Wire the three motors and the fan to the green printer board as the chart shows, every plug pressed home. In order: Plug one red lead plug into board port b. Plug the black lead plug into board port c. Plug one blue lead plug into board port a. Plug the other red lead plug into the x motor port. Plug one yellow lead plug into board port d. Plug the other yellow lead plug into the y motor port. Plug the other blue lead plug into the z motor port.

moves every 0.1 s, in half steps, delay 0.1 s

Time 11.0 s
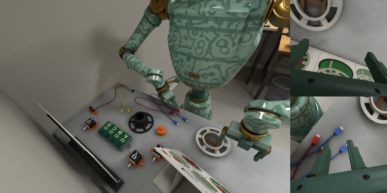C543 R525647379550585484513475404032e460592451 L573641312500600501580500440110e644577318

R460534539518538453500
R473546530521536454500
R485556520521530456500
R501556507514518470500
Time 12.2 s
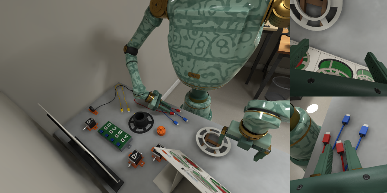C543 R518666388578558476470500405024e465596464 L572641312500600501580500440110e644577318

R516524497501498507500
R507520499
R503518500
R500514500
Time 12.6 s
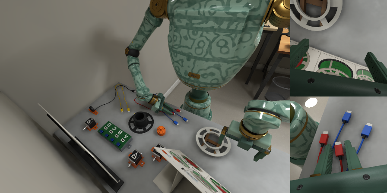C543 R521670387575562478472500404024e467599461 L573641312500600501580500440110e644577318

R500510500
hold
R500502500
hold
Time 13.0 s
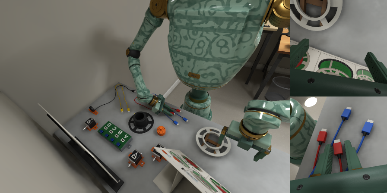C543 R521673387575562478472500404024e468600460 L573641312500600501580500440110e644577318

hold
R500500500500500500476
hold
hold
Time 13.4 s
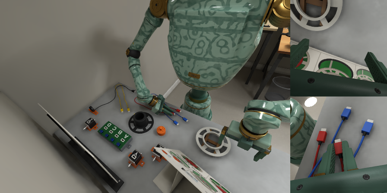C543 R521673387575562478472500404015e468600460 L573641312500600501580500440110e644577318

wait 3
R500468500
R500436500497500503500
R493408495490496513500
R488392489481492521500
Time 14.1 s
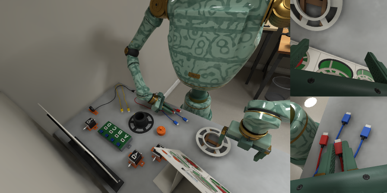C543 R521669387575562477472499404015e465597462 L573641312500600501580500440110e644577318

R485384482479490525500e460452515
R483382480478490526500
R480384480479488528500
R476386478482488528500
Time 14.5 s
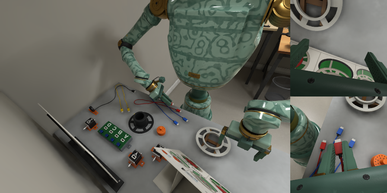C543 R518643383564572471479480404015e456586465 L573641312500600501580500440110e644577318

R471386475482488528500
R468388472482488528500
R463388468483486530500
R459392467484486531500
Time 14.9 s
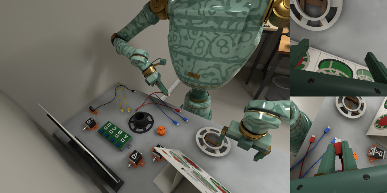C543 R512618378550579465493464407015e449576461 L573641312500600501580500440110e644577318

R452396462486486533500
R444402455487486532500
R432416447489486530500
R419432440487486532500
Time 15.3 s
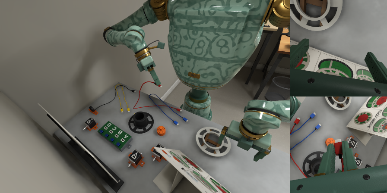C543 R502596370535585461512455412015e443564452 L573641312500600501580500440110e644577318

R406462438489486533500
R400494437491486533500e501498473
R400530443491486533500e507522481
R404558450491486533500
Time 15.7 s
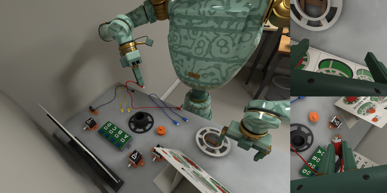C543 R483587357519589458532454417014e442558444 L573641312500600501580500440110e644577318

R413580461494486534500
R423594471496486535500
R431604480496486535500
R440608488496486535500
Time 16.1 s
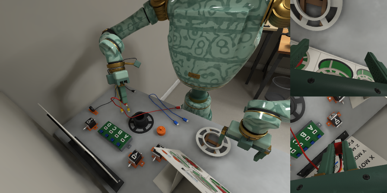C543 R464602348502590455551461424014e444566443 L572641312500600501580500440110e644577318

R446612495498486535500
R452616501500486534500
R460618508501486536500
R466618515503486534500
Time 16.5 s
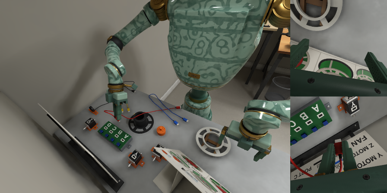C543 R453622346487588454566473429014e449576444 L573641312500600501580500440110e644577318

R471618524503486534500
R475612529504486533500
R471588527504490523500
R470560520502496512500e509510505
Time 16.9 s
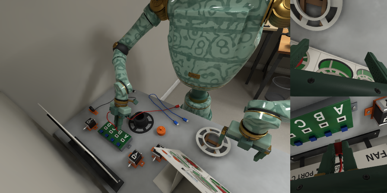C543 R445647349471584454577492436014e454585446 L573641312500600501580500440110e644577318

R482532513
R494510505
hold
hold
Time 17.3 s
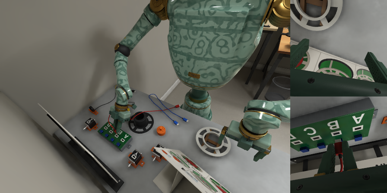C543 R440657352465582454579500439014e455587446 L572641312500600501580500440110e644577318

hold
hold
hold
R497510497498498501500
R492518494
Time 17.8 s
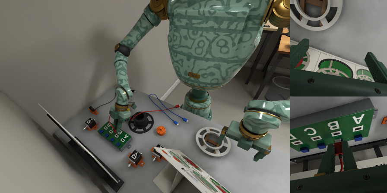C543 R440658352465582455579500439014e455587446 L572641312500600501580500440110e644577318

R493520495
R497516500
R501510502
hold
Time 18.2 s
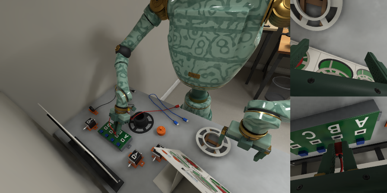C543 R439661351465582454580500439014e457588444 L572641312500600501580500440110e644577318

hold
R500502500
R499506498
R500508500
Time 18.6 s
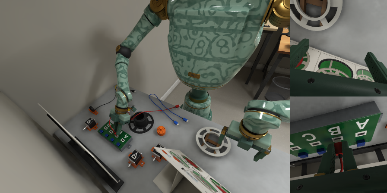C543 R439662351465582454580500439014e457588444 L573641312500600501580500440110e644577318

R500510500
R500516500
R500520500
R498526501
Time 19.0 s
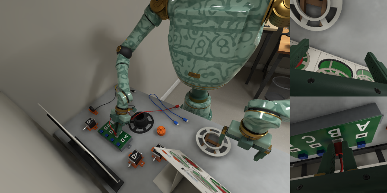C543 R439663351465581453580500439014e458589444 L573641312500600501580500440110e644577318

R500526500502500499500
R500520500
hold
R500512500
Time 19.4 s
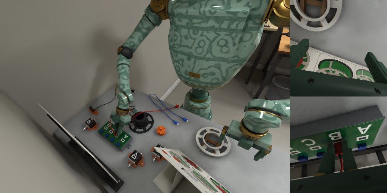C543 R439665351464580452579500439014e459590444 L573641312500600501580500440110e644577318

R500506500
R500502500
R500498500
hold
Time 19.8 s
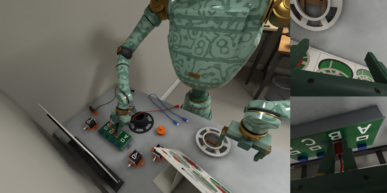C543 R439665351465581453580500439014e458590444 L573641312500600501580500440110e644577318

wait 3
R500496500
hold
hold
R500496500500500500510
R500496500498500501509
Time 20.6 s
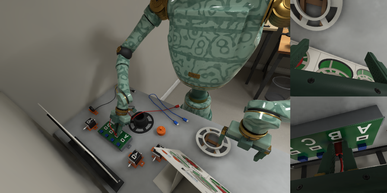C543 R439665351465582454580500439014e458589444 L572641312500600501580500440110e644577318

hold
R503500503500500500500
R501500502
hold
R500500500
hold
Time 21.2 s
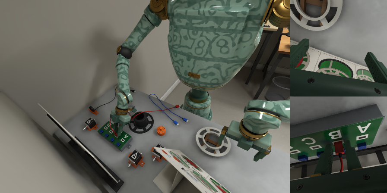C543 R439664351465581454580500439023e458589444 L573641312500600501580500440110e644577318

hold
R513476518
R524452532
R521432537498506491500e472468547
R507426533496514480500
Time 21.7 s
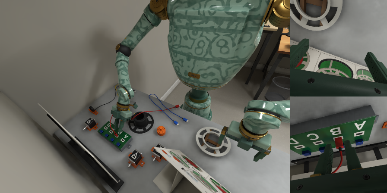C543 R442658356465581453579499439023e456588448 L572641312500600501580500440110e644577318

R474432540493524467500
R448442554491532455508
R453460581491534452500
R472478607493536451500
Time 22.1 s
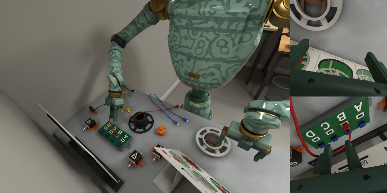C543 R436645365478586454563476426032e450578459 L572641312500600501580500440110e644577318

R492492621496536451500
R504500622500538450500
R512506623503538451500
R519510622506538451500
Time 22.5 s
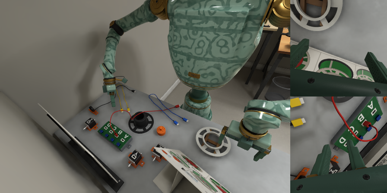C543 R435644391498589455529458414031e448565478 L573641312500600501580500440110e644577318

R523514624509538451500
R526516622510538453500
R531520620514538454500
R538522620517538455500
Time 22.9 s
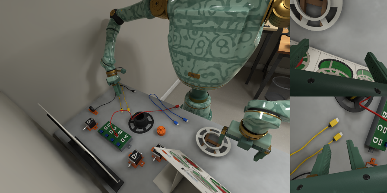C543 R440647417517590459490460409031e450552491 L573641312500600501580500440110e644577318

R542526616518538453500
R546530613520538455500
R549536608524536457500
R547542594523532459500
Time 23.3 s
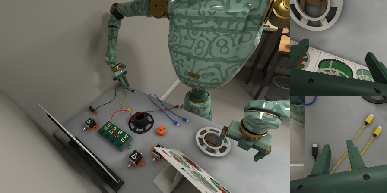C543 R449653441535586463455482413031e452546495 L573641312500600501580500440110e644577318

R532550557518522472500
R512552521510510487500
R503536503
hold
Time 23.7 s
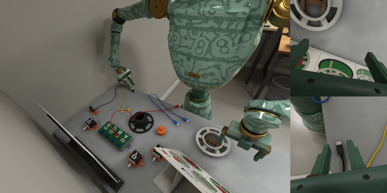C543 R455664451546583467441500419031e453552495 L572641312500600501580500440110e644577318

hold
hold
R500514503
R498530504
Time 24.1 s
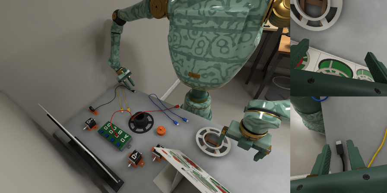C543 R455664451545583467442500419031e453554494 L573641312500600501580500440110e644577318

R500534506
R498526504
R501520502
R500516500
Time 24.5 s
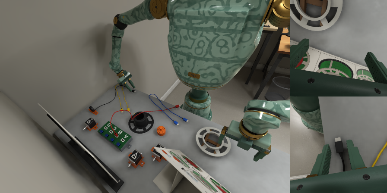C543 R454671452546583467442500419031e454560493 L572641312500600501580500440110e644577318

R500514500
R500510500
R500506500
hold
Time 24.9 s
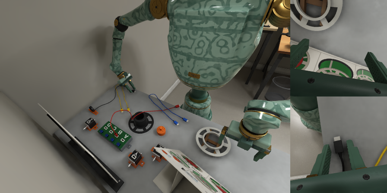C543 R455674452545583467442500419031e454563492 L572641312500600501580500440110e644577318

hold
R500498500500502500468
hold
R500500500500500500500
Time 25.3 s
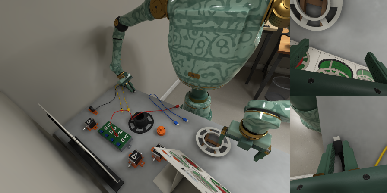C543 R454674452545583467441500419015e454563492 L573641312500600501580500440110e644577318

hold
hold
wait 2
R500470500498500501500
R496442493497496505500
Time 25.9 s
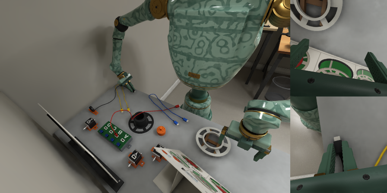C543 R454673452545583467441500419014e454563492 L573641312500600501580500440110e644577318

R478438464484486518500
R459448430475478532500
R449454412471474540500
R448456407471472543500
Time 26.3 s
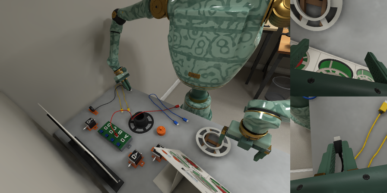C543 R448661442535585461452480414014e453553494 L573641312500600501580500440110e644577318

R450458406472472544500
R451460408476472546500
R454462405477472548500
R455462402480474548500
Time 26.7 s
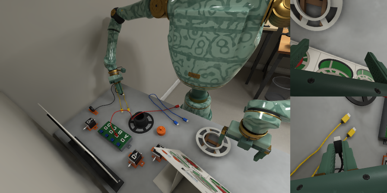C543 R438652422516585450483453414014e452551493 L573641312500600501580500440110e644577318

R457464403484474550500
R459466401486474551500e488520471
R462468399488474552500e489530465
R462470399491476555500e491540461
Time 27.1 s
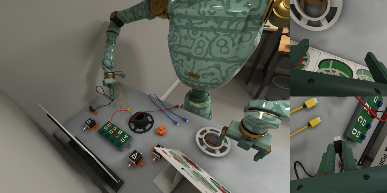C543 R430646403498582443514443419014e450555489 L573641312501600501580500440110e644577318

R465476399494478555500
R466476398497478555500
R471482397499480555500
R479490397502482556500
